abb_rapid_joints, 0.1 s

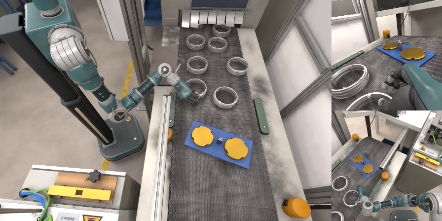R joints 6 12 -9 107 -43 -85 119, 545 -312 918, 71 -20 -68, -18 -98 10, 17, tips 15 31 125, 21 64 125, 4 63 125, -12 63 122, -28 65 109. Torso joints 761. Base. Camera 189 -742 1660, 19 48 -86, 91 -40 -3
MoveAbsJ [6.2,12.0,-9.1,107.4,-43.1,-85.1,119.0], vmax, fine, tool0;
g_MoveTo 17.3;
Set_thumb [15.2,30.9,124.5];
Set_index [20.9,64.0,125.3];
Set_middle [4.1,62.5,125.4];
Set_ring [-12.4,63.5,121.8];
Set_little [-27.8,65.3,109.4];
Set_torso [760.5];
Set_base [0.0,0.0,0.0];

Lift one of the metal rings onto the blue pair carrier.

MoveAbsJ [5.9,12.3,-9.4,106.1,-43.0,-84.1,120.4], vmax, fine, tool0;
g_MoveTo 8.6;
Set_thumb [16.2,39.9,122.5];
Set_index [21.0,60.0,124.3];
Set_middle [4.1,59.5,124.4];
Set_ring [-12.4,62.3,121.8];
Set_little [-27.7,64.1,109.4];
